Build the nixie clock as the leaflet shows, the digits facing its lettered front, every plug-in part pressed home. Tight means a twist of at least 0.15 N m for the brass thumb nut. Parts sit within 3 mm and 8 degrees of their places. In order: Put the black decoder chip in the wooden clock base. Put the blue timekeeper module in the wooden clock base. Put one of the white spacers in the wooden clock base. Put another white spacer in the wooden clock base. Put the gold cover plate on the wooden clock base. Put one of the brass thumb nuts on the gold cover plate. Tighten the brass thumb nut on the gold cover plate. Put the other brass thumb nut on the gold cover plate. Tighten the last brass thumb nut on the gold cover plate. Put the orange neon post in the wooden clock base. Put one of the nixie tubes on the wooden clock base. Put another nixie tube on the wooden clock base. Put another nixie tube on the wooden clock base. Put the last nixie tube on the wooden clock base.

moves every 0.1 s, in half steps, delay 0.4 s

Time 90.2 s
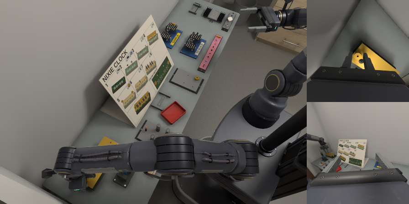C559 R605663452400507494494505600110e666607397 L450727298500600500468500595033e520635296

L502498499500380500500
L503498498500382500500
L502498499500380500500
L503498501500380500500
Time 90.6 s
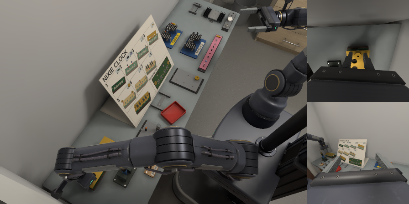C559 R606663452400507494494505600110e666607397 L450727298501600500407501537033e520635300

L503498501498382501500
L502498499498384501500
L502498499500382500500
L502498499500388500500
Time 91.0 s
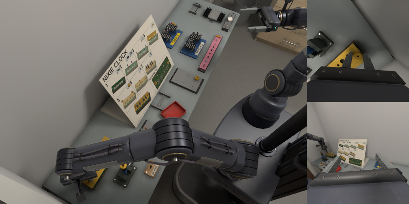C559 R606663452400507494494505600110e666607397 L450727298500600501412501452033e520635306

L503498501500430500500
L503498501500472500500
hold
hold
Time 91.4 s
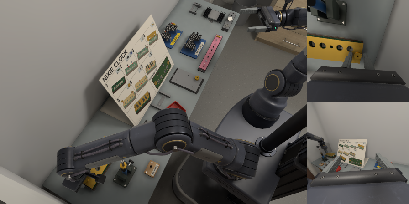C559 R606663452400507494494505600110e666607397 L450727298500600500478500402033e520635312

L502498499500502500467
hold
hold
hold
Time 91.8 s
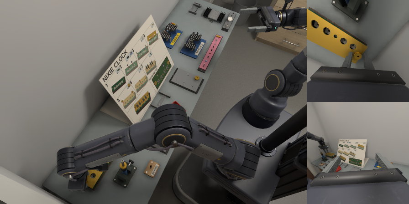C559 R606663452400507494494505600110e666607397 L450727298500600500500500400033e520635313

hold
hold
L500500500501508502500
L500500500501548502500
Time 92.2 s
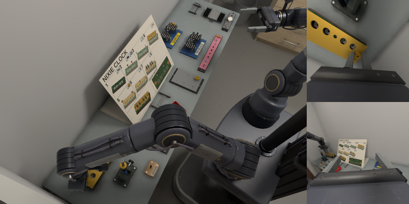C559 R606663452400507494494505600110e666607397 L450727298500600500499500400022e520635313

L500500500500592500500
L502500499500614500500
L502500499501618502500
L500500500501620502500e502498464
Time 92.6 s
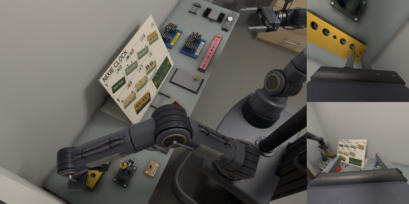C559 R606663452400507494494505600110e666607397 L450727298500600500485500401022e520635312

L500500500500620500500
L501500502500620500500
L501500502500620500500
L503500501502620499500
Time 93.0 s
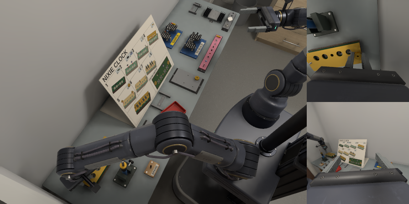C559 R606663452400507494494505600110e666607397 L450727298500600500417500445022e520634306

L503500501502618499500
L503500501502618499500
L503500501500618500500
L503500501500620500500
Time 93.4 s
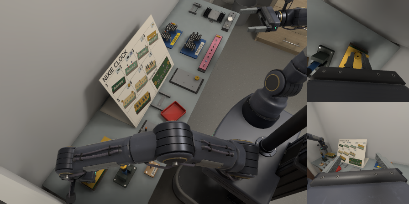C559 R606663452400507494494505600110e666607397 L449727298500600500404500529022e520635300

L503500501500620500500
L503500501500618500500
L503500501499620498500
L504500500499618498500
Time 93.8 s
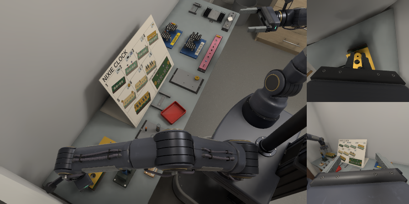C559 R605663452400507494494505600110e666607397 L449727298500600500460500592022e521635295

L504500500500620500500
L504500500500618500500e503508473
L503500498500610500500
L503500498500572500500
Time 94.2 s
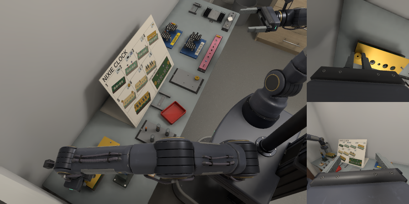C559 R605663452400507494494505600110e666607397 L449727298500600499544500590022e521637291

hold
hold
hold
L502498499500500500511
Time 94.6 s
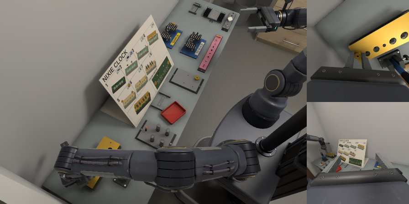C559 R606663452400507494494505600110e666607397 L449727299500600500593500537022e521638287

hold
hold
L502498499
L502498499500472500500
L503498501500426500500
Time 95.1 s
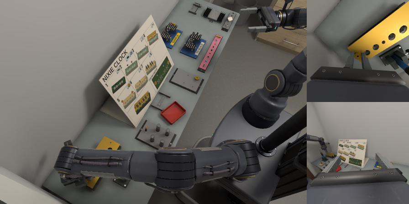C559 R606663452400507494494505600110e666607397 L450727298500600500594500535030e521638287

L503498501500394500500
L502498499500384500500
L501498497500384500500
L502498499500380500500
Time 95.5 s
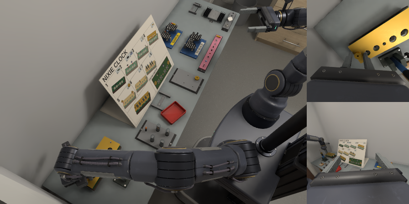C559 R605663452400507494494505600110e666607397 L450727298500600500582500557033e521637288

L503498501500382500500
L503498501500382500500
L502498499500380500500
L502498499500378500500
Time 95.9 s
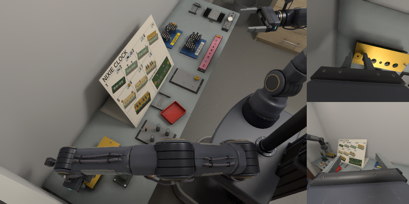C559 R605663452400507494494505600110e666607397 L450727298501600500511500599033e521636293

L502498499500382500500e499498514
L502498499500380500500
L502498499500382500500
L503498501500384500500
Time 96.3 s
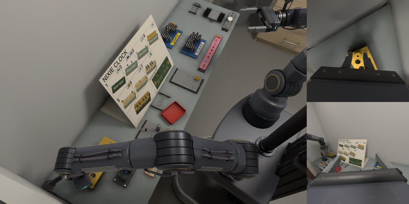C559 R605663452400507494494505600110e666607397 L450727298501600500424500565033e520635298

L502498499498382501500
L502498499498380501500
L503498501500382500500
L504500500500382500500
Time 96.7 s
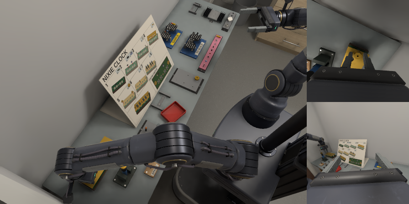C559 R606663452400507494494505600110e666607397 L450727298501600501401501483033e520635302

L502498499500384500500
L502498499500382500500
L502498499500408500500
L503498501500454500500
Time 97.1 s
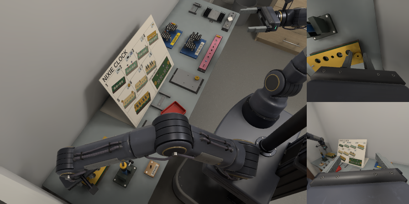C559 R606663452400507494494505600110e666607397 L450727298500600500449500414033e520635308

hold
hold
hold
L502498499498500501467
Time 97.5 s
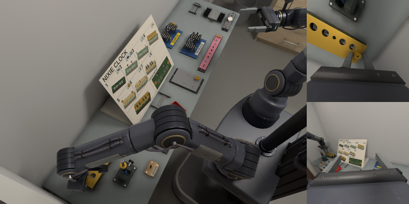C559 R606663452400507494494505600110e666607397 L450727298500600500499500400033e519635312

hold
hold
hold
hold
hold
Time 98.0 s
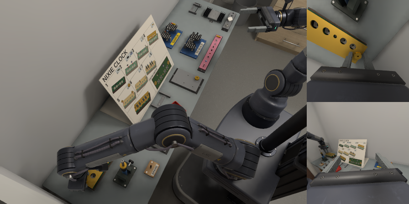C559 R606663452400507494494505600110e666607397 L450727298500600500500500400025e520635313

L502500499500526500500
L502500499502572499500
L502500499502606499500
L502500499500618500500
L502500499500618500500
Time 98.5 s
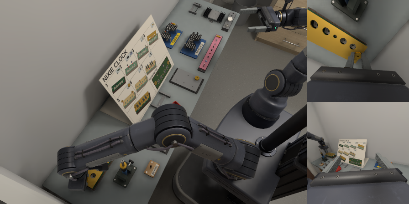C559 R606663452400507494494505600110e666607397 L450727298500600500498500400021e520635312

L502500499502618499500
L502500499502620499500e501502465
L502500499502620499500
L503500501502618499500
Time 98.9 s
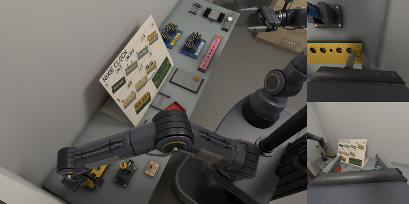C559 R606663452400507494494505600110e666607397 L450727298500600500431500428021e520634307

L503500501500620500500
L503500501500618500500
L503500501500620500500
L503500501502618499500
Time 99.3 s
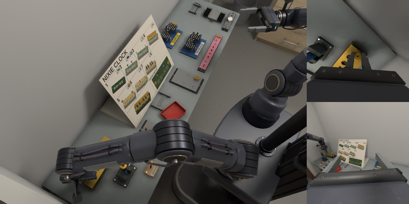C559 R606663452400507494494505600110e666607397 L450727298500600500400500507021e520635300

L503500501502618499500
L503500501500618500500
L503500501500618500500
L503500501500620500500
